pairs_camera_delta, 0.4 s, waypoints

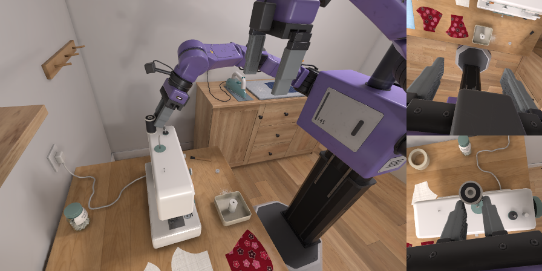R -139 -48 574, -53 77 36, -35 -59 73, 27. L 117 -112 353, -8 80 60, -30 -59 75, 94. Camera 711, 7 -80 -60

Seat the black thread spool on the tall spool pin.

R: position x=+18 y=+5 z=+13 rotation rx=+0.0 ry=+0.1 rz=-0.1 grip=-5 | L: position x=+0 y=-1 z=+0
